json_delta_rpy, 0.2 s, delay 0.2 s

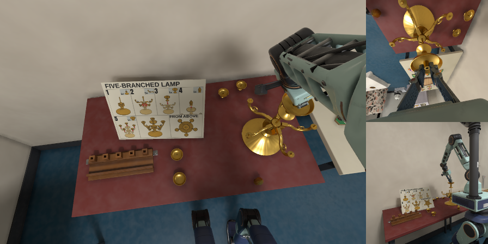R 500 -168 337, 14 -54 -83, 97 26 0, 16. Base. Camera 214 183 814, 43 3 -90, -2 -100 -4

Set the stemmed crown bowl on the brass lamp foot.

{"arm": {"position": {"x": 0.0, "y": 0.7, "z": -7.2}, "grip": 0.00}}
